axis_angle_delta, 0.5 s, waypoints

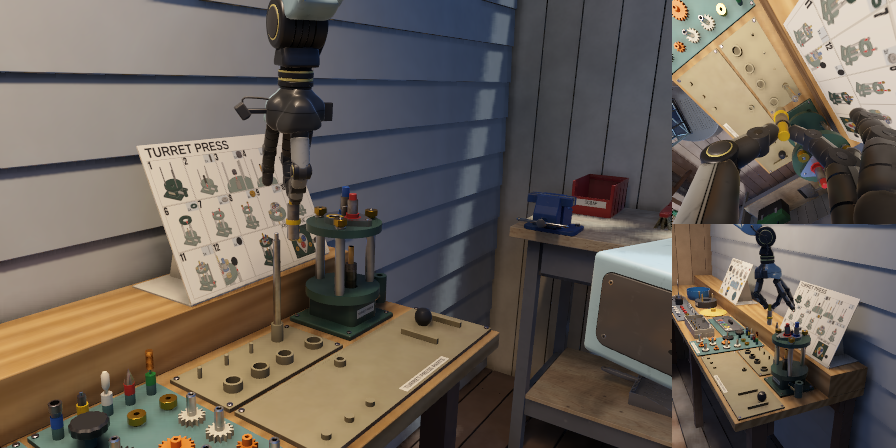R 830 176 301, 9 -2 -100, 97 -21 9, 9, tips 0 -18 175, 30 94 176, 0 14 177, -30 101 174. Camera -99 604 488, 85 -47 -24, -48 -88 2

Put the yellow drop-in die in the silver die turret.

position: 6.1 -9.3 4.5; rotation: 0.02 -0.05 -1.00 2.5; gripper: 0.0; thumb: 0.0 2.0 -1.0; index: 0.0 0.0 0.0; middle: 0.0 -3.1 -1.6; ring: 0.0 0.6 -0.5
